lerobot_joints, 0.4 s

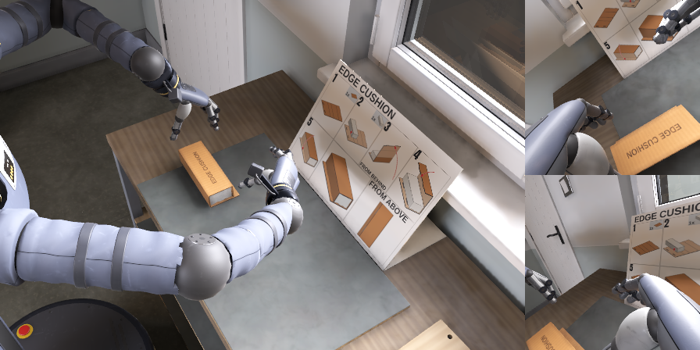R joints 83 29 -120 69 25 30 117, 610 -16 151, -27 78 -56, 88 43 18, 96, tips 15 -10 124, 21 103 125, 4 103 125, -12 104 122, -28 103 103. L joints 72 49 -84 115 48 -76 78, 516 162 150, -13 -10 -99, -98 -11 14, 95, tips 15 8 124, 21 -102 126, 4 -102 126, -13 -102 122, -28 -100 105. Torso joints 705. Camera 272 -813 1091, 27 61 -74, 92 -40 0
{"right_j1.pos": 83.0, "right_j2.pos": 29.1, "right_j3.pos": -120.0, "right_j4.pos": 69.0, "right_j5.pos": 24.6, "right_j6.pos": 30.4, "right_j7.pos": 117.0, "right_grip.pos": 100, "right_thumb_x.pos": 15.0, "right_thumb_y.pos": -9.6, "right_thumb_z.pos": 123.8, "right_index_x.pos": 21.5, "right_index_y.pos": 103.0, "right_index_z.pos": 125.0, "right_middle_x.pos": 4.0, "right_middle_y.pos": 103.4, "right_middle_z.pos": 125.3, "right_ring_x.pos": -12.5, "right_ring_y.pos": 103.7, "right_ring_z.pos": 121.8, "right_little_x.pos": -28.3, "right_little_y.pos": 102.7, "right_little_z.pos": 103.1, "left_j1.pos": 71.5, "left_j2.pos": 48.6, "left_j3.pos": -84.3, "left_j4.pos": 114.8, "left_j5.pos": 48.4, "left_j6.pos": -75.7, "left_j7.pos": 78.2, "left_grip.pos": 99, "left_thumb_x.pos": 14.8, "left_thumb_y.pos": 8.0, "left_thumb_z.pos": 124.3, "left_index_x.pos": 21.1, "left_index_y.pos": -101.9, "left_index_z.pos": 125.5, "left_middle_x.pos": 3.7, "left_middle_y.pos": -101.6, "left_middle_z.pos": 125.6, "left_ring_x.pos": -12.9, "left_ring_y.pos": -102.4, "left_ring_z.pos": 121.8, "left_little_x.pos": -27.7, "left_little_y.pos": -99.8, "left_little_z.pos": 104.7, "t1.pos": 705.3}

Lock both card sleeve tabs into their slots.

{"done": true}
